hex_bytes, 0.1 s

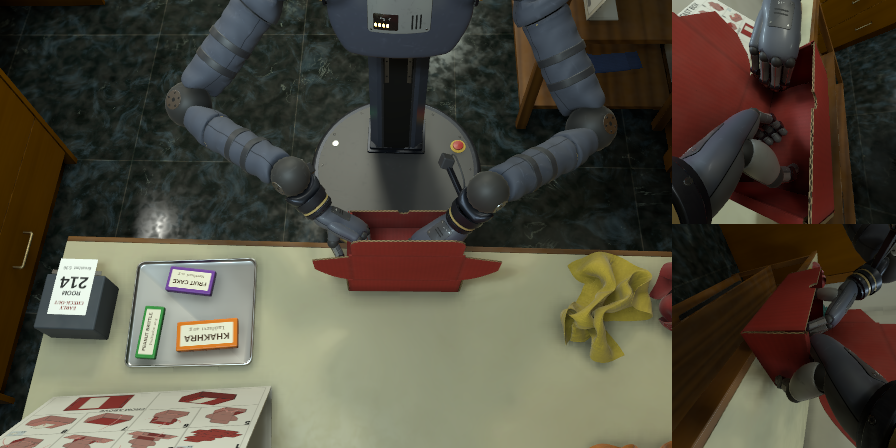R -53 1191 467, -2 77 -63, 100 -1 -3, 3, tips 14 38 123, 20 56 124, 5 57 125, -13 57 122, -28 57 109. L 97 1201 489, 0 100 1, 88 0 47, 47, tips 15 -18 124, 20 -83 125, 4 -77 125, -13 -80 122, -28 -82 109. Base. Camera 1218, -6 90 42, 100 7 0

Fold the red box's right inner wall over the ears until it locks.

81880281B800800800FFF8128138018008008007FF8138048008008008008008008008008008008008007AC800800800800800800800800800800800800800800800800800800
